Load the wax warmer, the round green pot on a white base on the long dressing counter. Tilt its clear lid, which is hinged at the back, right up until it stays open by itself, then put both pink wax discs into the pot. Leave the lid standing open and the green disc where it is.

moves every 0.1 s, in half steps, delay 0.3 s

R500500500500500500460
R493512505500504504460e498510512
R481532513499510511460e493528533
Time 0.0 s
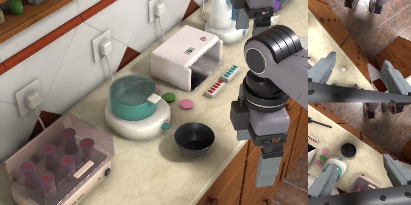C541 R546644466500600499515499401094e599617506 L536651385501600500515499401094e581611331

R470552524498516520500e495544545
R460570535500522525500
R455578539499524530460
R453580538501524531460
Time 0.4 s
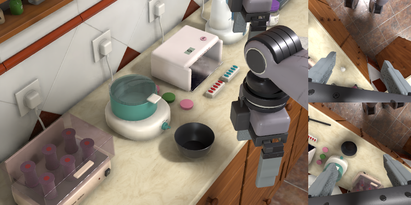C541 R543649468495600499510499401086e598620509 L536651385501600500515500401094e581611331

R452580540501526531460
R451580541504526530460
R453578542507526529463e503552531
R456578542507526529500e503544523
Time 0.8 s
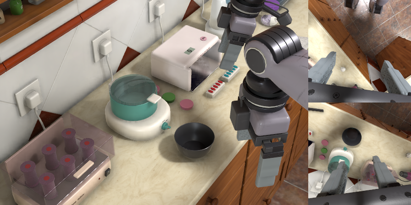C541 R534665476474597502493500400052e599632519 L536651385501600500515500401094e581611331

R456578542507526529500
R456578542509526528500
R455578543512526527500
R457578544512526527500
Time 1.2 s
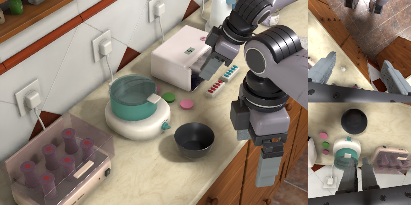C541 R523682484456589512473499404014e600643526 L536651385501600500515500401094e581611331

R458576545513526526500
R459576544516526525500
R464566539515524522500e446546511
R472552533511518518500e458544506
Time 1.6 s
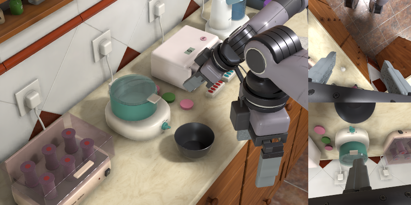C541 R513701494442575530454500411000e595649529 L536651385500600500515500401094e581611331

R483530522508512511500e475538507
Re487520502
hold
hold
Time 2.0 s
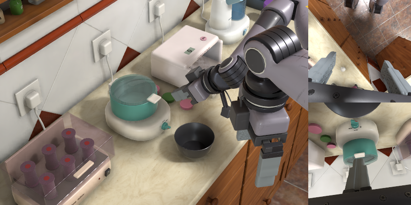C541 R507711501438566543443500418000e587657530 L536651385501600500515499401094e581611331

R499504502
R491522508500502500500
R480542514
R472554517500504500500
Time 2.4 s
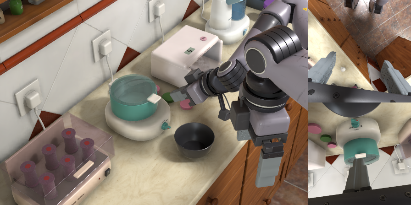C541 R506712501438564545442500419000e585659530 L536651385501600500515499401094e581611331

R471554518
R473550519
R473538519502502501500
R473532519
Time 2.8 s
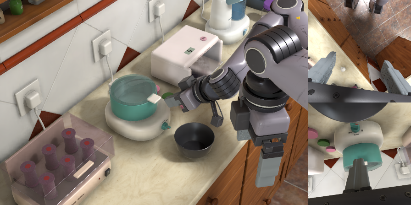C541 R502721504439565546440500420000e583669532 L536651385501600500515500401094e581611331

R476522518
R487496511
R495468502
R498450499
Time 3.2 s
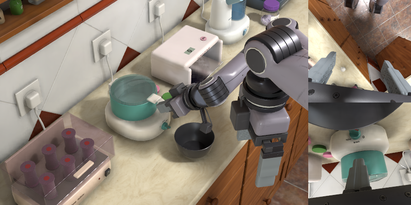C541 R496730509440564547439500421000e583687531 L536651385501600500515499401094e581611331

R497446501
R492436507
R487428511
R479422518
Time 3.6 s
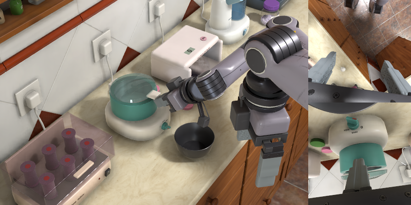C541 R495721509439564547439500421000e582682531 L536651385501600500515499401094e581611331

R470422524
R461424533502500501500
R454430536
R447440541
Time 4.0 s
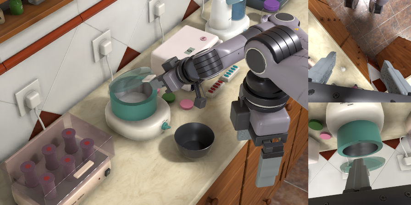C541 R491705512439565546439500421000e580684531 L536651385501600500515499401094e581611331

R442448545502502501500
R438458548
R438466548
R441478547
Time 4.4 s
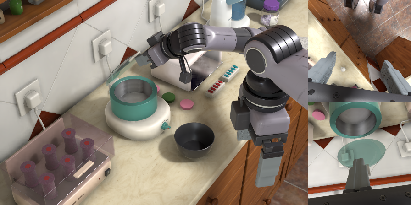C541 R482693519439565546440500420000e573690527 L536651385500600500515499401094e581611331

R445486545
R451494539
R458500534
R465504529e486490492
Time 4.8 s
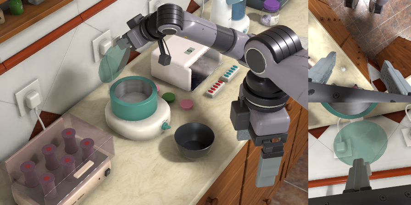C541 R468687530440565546439500421000e559691520 L536651385500600500515499401094e581611331

R470504524e489484496
R482502515e497486501
hold
hold
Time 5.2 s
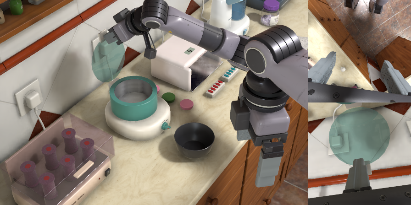C541 R460687535439565547439500420000e556690518 L536651385500600500515499401094e581611331

R500500500
R503500499500500500540
R517502487497500494540
R535504474491500488540
R553514475484500479540
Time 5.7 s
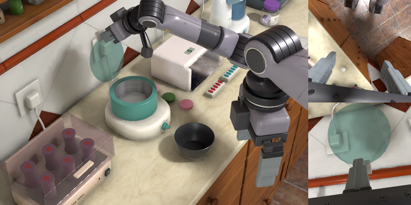C541 R459688537439564547439500421000e555688518 L536651385501600500515499401094e581611331

R565526486480500475540
R567542512477502471527
R563556538477502471500
R561564555477500471500
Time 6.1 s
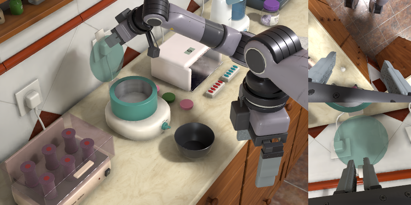C541 R467689532446574541439501420042e558687520 L536651385501600500515500401094e581611331

R558566560477500471500
R558566560477500471500
R554568558479500472500
R548576550482500476500e503510502
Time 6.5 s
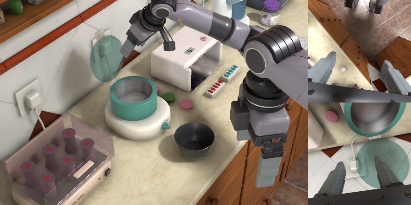C541 R480701540463589528439500420060e566686525 L536651385501600500515500401094e581611331

R537588537485500478500
R521596519488500484500
R509594508492502489500
R504578500495500493500
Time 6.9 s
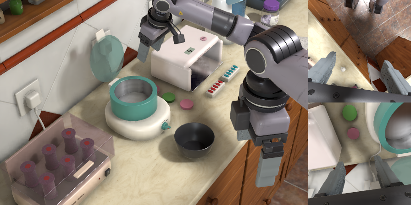C541 R491717552481597514440499420060e567687526 L536651385501600500515500401094e581611331

R503554499497500496500
R500526500
R500508500
hold
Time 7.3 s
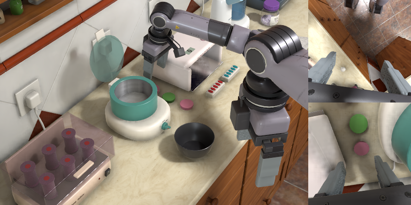C541 R493733553488599509440500420060e567691525 L536651385501600500515500401094e581611331

hold
R499516493501500498500
R501534487499500497500
R501546487
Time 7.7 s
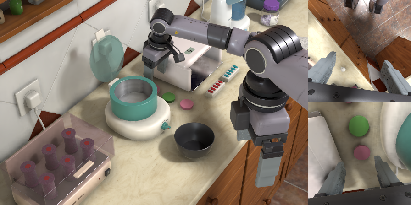C541 R493737553488599509439500420060e567691525 L536651385501600500515499401094e581611331

R500546491
R500542496
R501534498
R500520500
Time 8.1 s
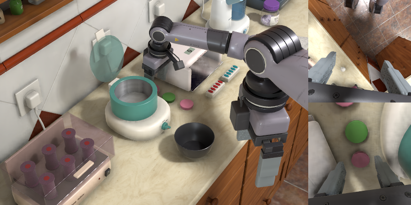C541 R493744551489599508439500421060e567693524 L536651385501600500515499401094e581611331

hold
hold
hold
R500500500500500500477
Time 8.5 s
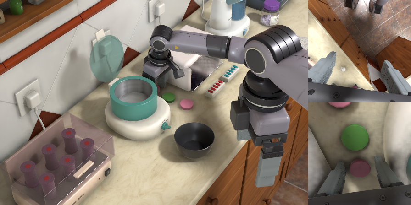C541 R493750551489599508439500421060e568696524 L536651385501600500515499401094e581611331

hold
hold
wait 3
R500486500
R500460500500500500494
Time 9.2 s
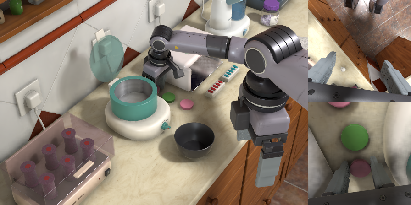C541 R493750551489599508439500421042e568696524 L536651385501600500515499401094e581611331

R500430500
R500406500
R497394494
R491394483
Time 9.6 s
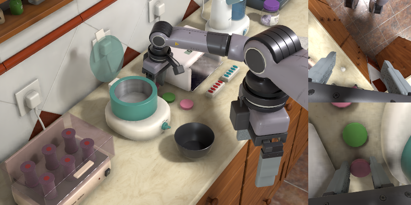C541 R493744551489599508439500421042e568694524 L536651385501600500515499401094e581611331

R479414460
R461448430
R451478408
R448496402
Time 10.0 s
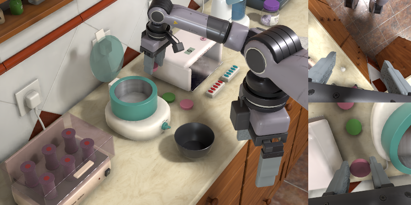C541 R492722548489599508439500420042e565688524 L536651385501600500515499401094e581611331

R453502412
R465504432499500502500
R478502458
R489500482
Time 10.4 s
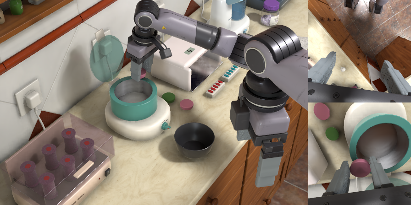C541 R481718527490599509440501420042e554690517 L536651385501600500515499401094e581611331

hold
hold
hold
hold
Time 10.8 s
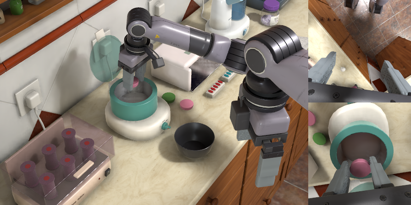C541 R478718522489599508439500420042e552690515 L536651385501600500515499401094e581611331

hold
R502502501
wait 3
R486520504
R475542507
R478558506
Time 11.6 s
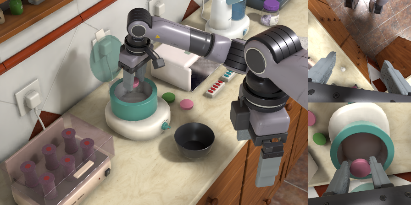C541 R478718522489599508439500420042e552690515 L536651385501600500515500401094e581611331

R486558504500500500500
R495552502
R500544500
R500528500
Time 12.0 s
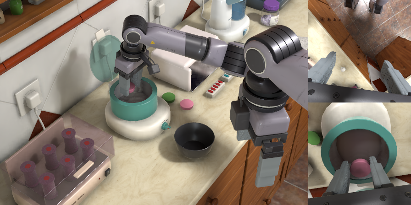C541 R475726523489599508439500420042e550692513 L536651385501600500515499401094e581611331

R500510500
hold
hold
hold
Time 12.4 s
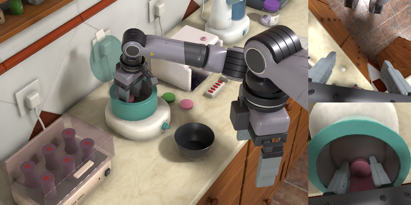C541 R474735523489599508439500421042e551695512 L536651385501600500515499401094e581611331

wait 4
R498498499500500500510
R498498499500500500506
hold
hold
R503486499
R504462497
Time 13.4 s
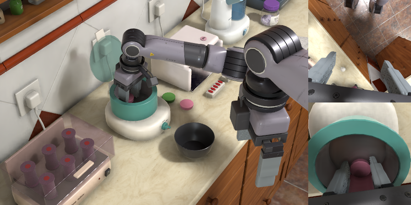C541 R474735523489599508439500421043e550695512 L536651385501600500515499401094e581611331

R513436498
R527422501
R551430511498500499500
R580458520497500496500e571478554
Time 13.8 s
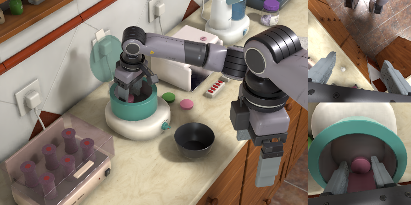C541 R474731523489599508439500420048e550694513 L536651385501600500515499401094e581611331

R603484528497500496500
R615498533496500495500
R616506531496500495500
R612512529496500495500
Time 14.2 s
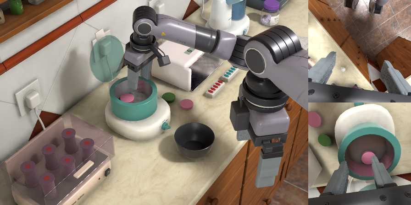C541 R484718525490599508439500420048e558689520 L536651385501600500515499401094e581611331

R594536521493500492500
R564572513490500490500
R535592508490500490500
R516580504493500492500
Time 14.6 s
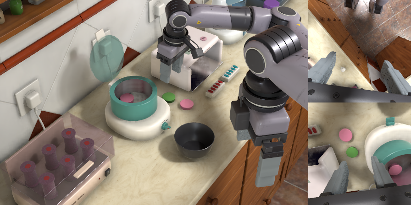C541 R508719532492599506439500420048e584673532 L536651385501600500515499401094e581611331

R504550500497500494500
hold
R500504500
hold
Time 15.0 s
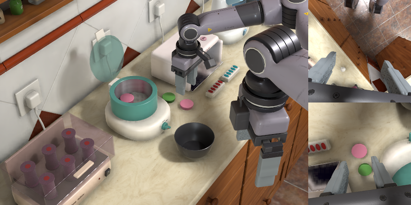C541 R517736534499600500439500420048e588667532 L536651385501600500515499401094e581611331

hold
R499516502500500500512
R497534501
R500544500
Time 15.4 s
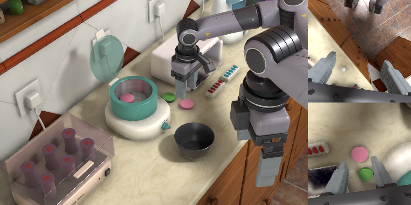C541 R517737534500600500439500420048e588667532 L536651385501600500515499401094e581611331

R500544500
R500538500
R500532500
R500520500
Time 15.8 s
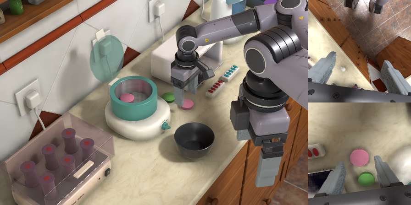C541 R517744534500600500439500420060e587669532 L536651385501600500515499401094e581611331

hold
hold
hold
R500498500499500502477
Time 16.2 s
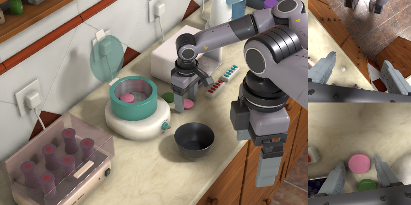C541 R517749534500600500439500420060e585672532 L536651385501600500515500401094e581611331

hold
hold
hold
hold
hold
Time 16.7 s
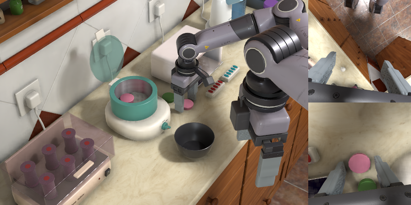C541 R517749534499600500439499421060e586671532 L536651385501600500515499401094e581611331

hold
hold
R500488500
R500464500502500501494
R497436501
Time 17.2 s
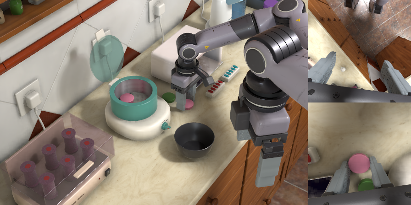C541 R517749534499600500439500421042e586671532 L536651385501600500515499401094e581611331

R497412501503500504500
R494400499503500504500
R486396497504500505500
R461414487504500505500
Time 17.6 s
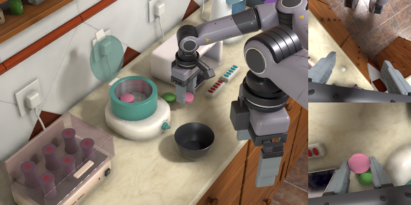C541 R516740534499600501439500420042e587668532 L536651385501600500515499401094e581611331

R432440478504500505500
R411472470504502505500e400628478
R400494466504502505500e382612456
R395502462504500505500
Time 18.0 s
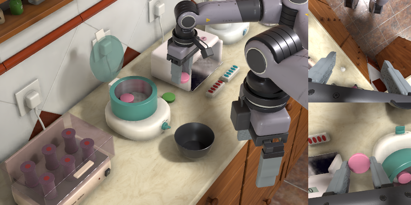C541 R511720532495600504440500420042e588667532 L536651385500600500515500401094e581611331

R396504460504500505500
R410504465
R431502472503500502500
R457502483
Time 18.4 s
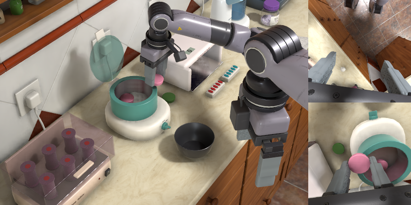C541 R491718525492600505439499421042e566688525 L536651385500600500515499401094e581611331

R479502493503498504500
hold
hold
hold
